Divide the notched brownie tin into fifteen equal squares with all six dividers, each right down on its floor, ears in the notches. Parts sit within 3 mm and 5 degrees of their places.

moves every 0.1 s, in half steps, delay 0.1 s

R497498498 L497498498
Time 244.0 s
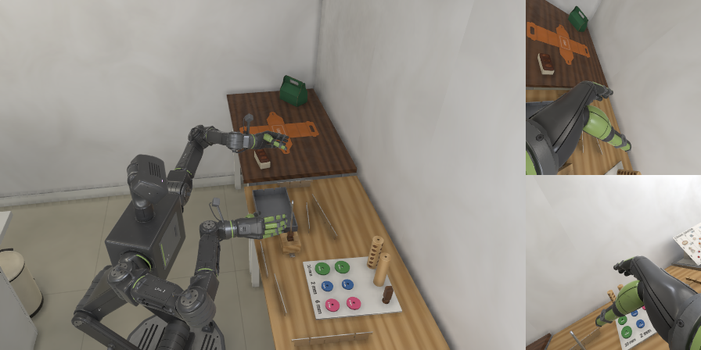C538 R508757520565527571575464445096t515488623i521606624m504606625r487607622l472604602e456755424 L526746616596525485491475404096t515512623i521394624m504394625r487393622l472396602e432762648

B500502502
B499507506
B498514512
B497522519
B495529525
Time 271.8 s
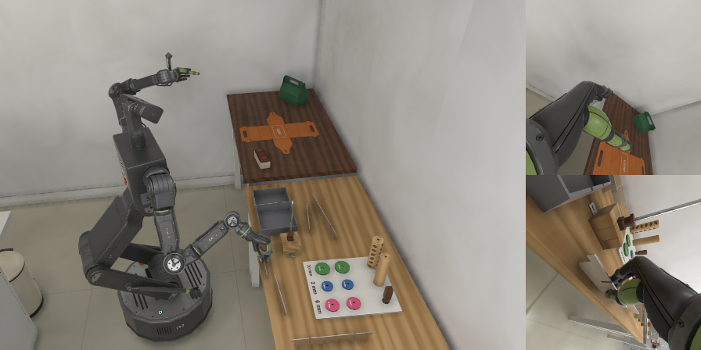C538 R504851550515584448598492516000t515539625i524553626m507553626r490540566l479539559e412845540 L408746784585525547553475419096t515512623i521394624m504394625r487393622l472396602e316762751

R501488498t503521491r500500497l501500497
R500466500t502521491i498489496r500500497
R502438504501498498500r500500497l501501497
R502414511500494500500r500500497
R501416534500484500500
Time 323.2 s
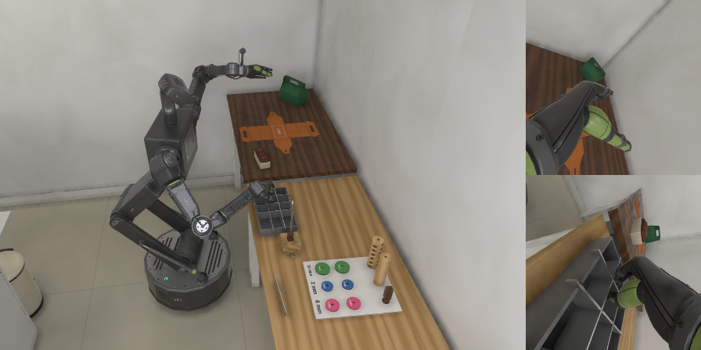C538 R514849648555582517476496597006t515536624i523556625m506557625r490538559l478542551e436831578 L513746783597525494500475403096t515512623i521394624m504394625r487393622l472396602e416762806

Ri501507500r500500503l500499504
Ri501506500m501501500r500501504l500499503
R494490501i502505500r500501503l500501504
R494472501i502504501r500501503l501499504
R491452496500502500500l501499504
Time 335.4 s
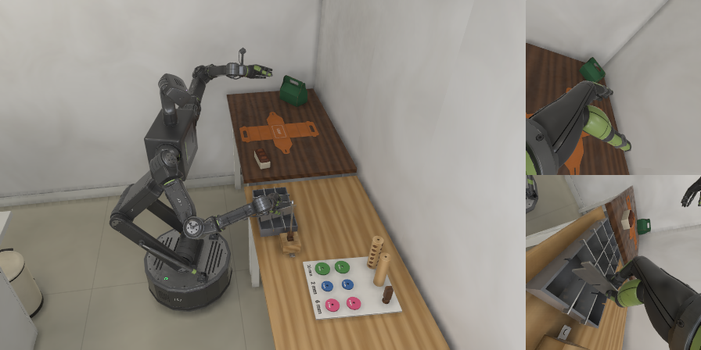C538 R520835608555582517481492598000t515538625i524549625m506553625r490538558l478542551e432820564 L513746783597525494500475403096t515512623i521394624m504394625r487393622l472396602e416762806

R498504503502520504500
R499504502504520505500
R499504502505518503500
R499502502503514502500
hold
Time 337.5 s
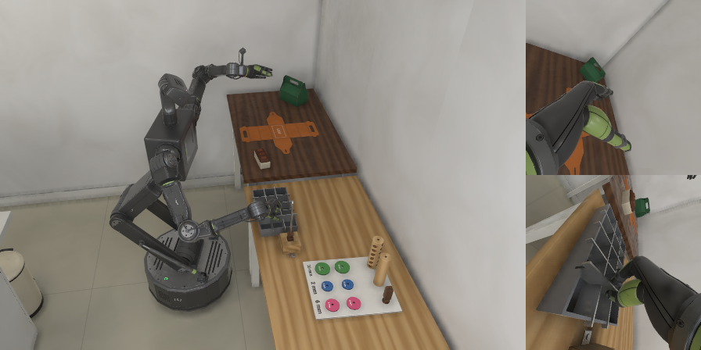C538 R520846608554583510499489599000t515538625i524549625m506553625r490538558l478542551e426825564 L513746783597525494500475403096t515512623i521394624m504394625r487393622l472396602e416762806

R500514500
R498512499
R498510499
R498508499
R498504499
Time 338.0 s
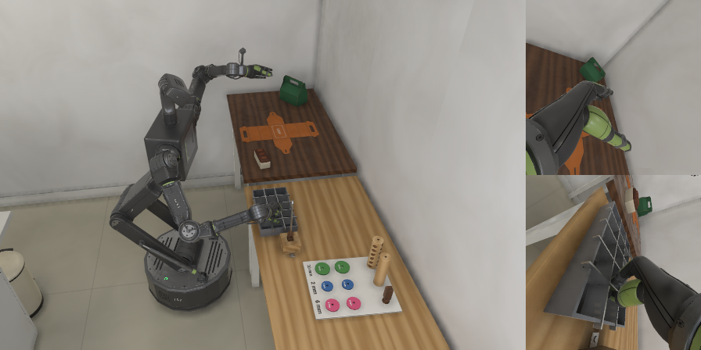C538 R520849608554584510499489599000t514538625i524549625m506553625r490538558l478542551e426826565 L512746783597525494500475403096t515512623i521394624m504394625r487393622l472396602e416762806

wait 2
Rt502512496i499496499m500495498
Rt501500500i500501500m500499500
Rt500498500i500502501m500502500
Rt500496500i500505501m500504500
Rt501491500i500515501m500511500r500500502l500499501
Rt501490499i500519499r500501505l501498504
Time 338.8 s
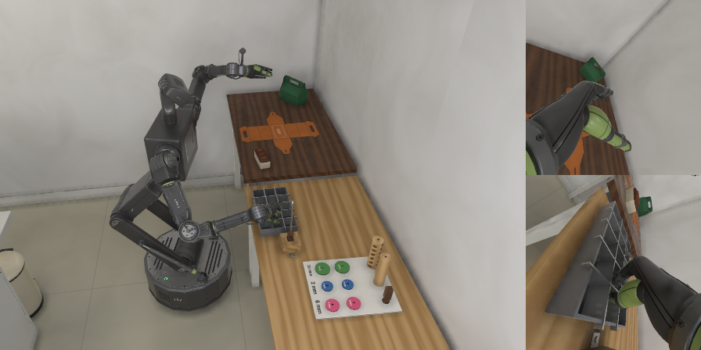C538 R520849608554584510499489599004t514534625i524551626m506556625r490538558l478542551e426826565 L512746783597525494500475403096t515512623i521394624m504394625r487393622l472396602e416762806

Rt501496499i500512498r500501504l500499503
Ri500504499r500500503l500498505
Rt500502500r500500502l500500503
Rl500500503
R498488499i500499500r500501501
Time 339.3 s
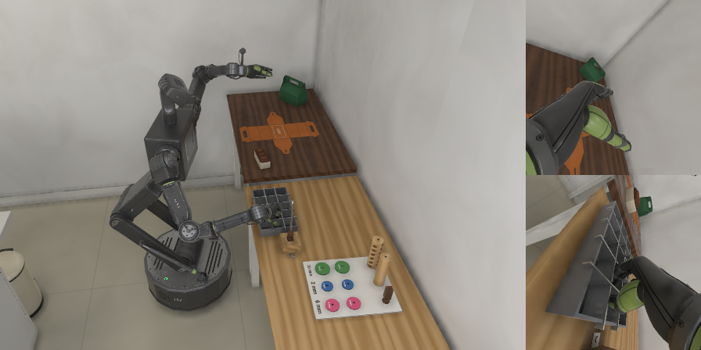C538 R520849608554584510499489599021t515528624i524565625m506564625r490539563l478540557e426826565 L512746783597525494500475403096t515512623i521394624m504394625r487393622l472396602e416762806

R498472499r500501502l501499502
R498450499l501499502
R500432500503498499500
R501414498507496500500
R501402496513494499500
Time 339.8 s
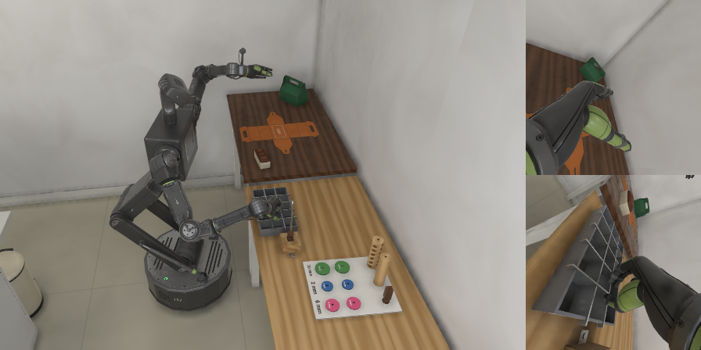C538 R520838609554584512498488599020t515529624i524564625m506564625r490540566l479539560e430821563 L512746783597525494500475403096t515512623i521394624m504394625r487393622l472396602e416762806

R493398496516492498500
R482400498517490499500
R463420502514490500500
R435450504514490500500
R426478506513492499500
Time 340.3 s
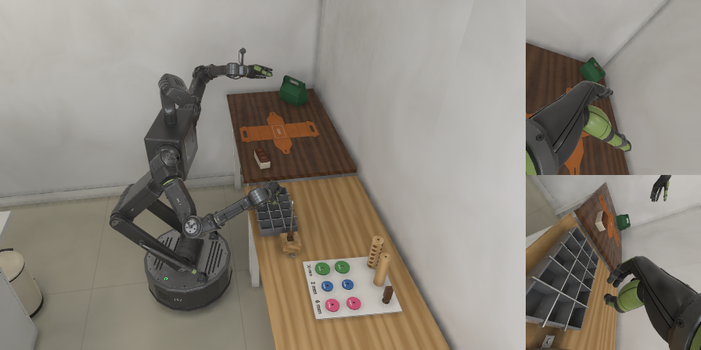C538 R516815609553581526490476597020t515529624i524564625m506564625r490540566l479539560e432816561 L513746783597525494500475403096t515512623i521394624m504394625r487393622l472396602e416762806

R436492505508494498500
R459498504504496501500e464502485
R482500502
hold
R500500500
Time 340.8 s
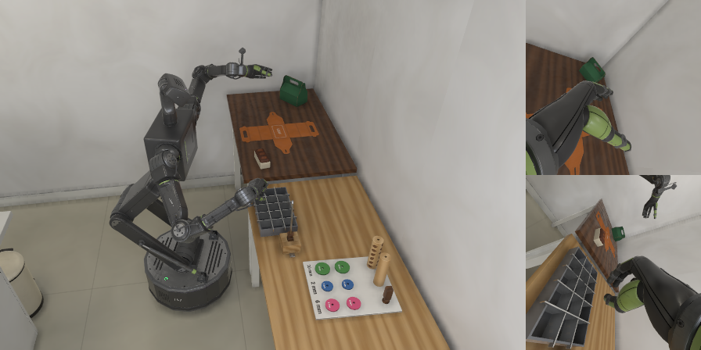C538 R502812610552579533486470594020t515529624i524564625m506564625r490540566l479539560e422817557 L512746783597525494500475403096t515512623i521394624m504394625r487393622l472396602e416762806

hold
hold
hold
hold
hold
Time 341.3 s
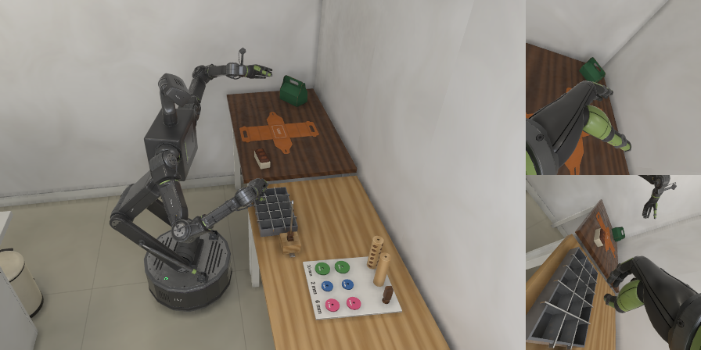C538 R503812610551579533486470594020t515529624i524564625m506564625r490540566l479539560e422817557 L512746783597525494500475403096t515512623i521394624m504394625r487393622l472396602e416762806

hold
hold
hold
hold
hold
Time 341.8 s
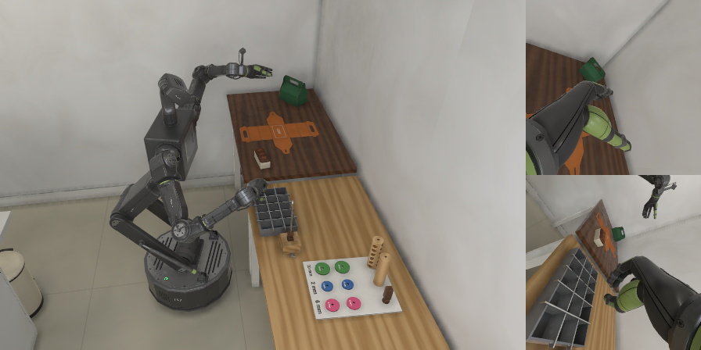C538 R503812610551579533486470594020t515529624i524564625m506564625r490540566l479539560e422817557 L512746783597525494500475403096t515512623i521394624m504394625r487393622l472396602e416762806

done
